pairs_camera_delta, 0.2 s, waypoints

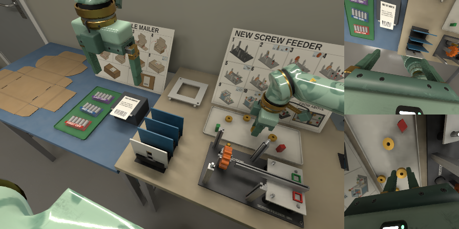R 294 51 587, 0 64 77, -38 71 -59, 27. L -138 -101 412, 0 65 76, 92 30 -25, 110. Base. Camera 1383, 0 -65 -76

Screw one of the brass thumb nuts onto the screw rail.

R: position x=+1 y=-24 z=-47 rotation rx=+0.0 ry=-1.3 rz=-1.5 grip=-27 | L: position x=+0 y=+0 z=+0 rotation rx=+0.1 ry=+0.0 rz=+0.0
